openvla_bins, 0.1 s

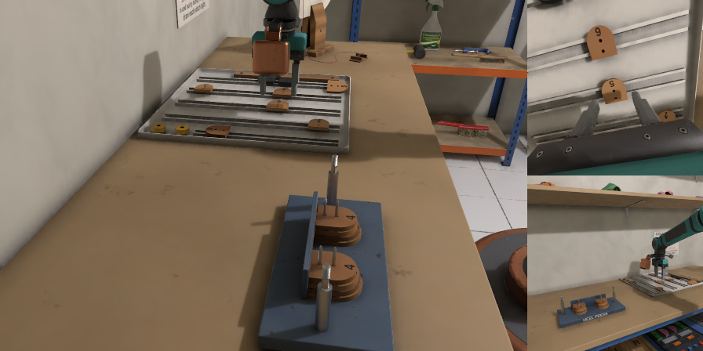R 33 -191 1082, -1 88 48, 99 9 -14, 58. Camera 1213, 1 -87 -48

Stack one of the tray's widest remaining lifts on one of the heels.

128 128 128 128 128 128 134
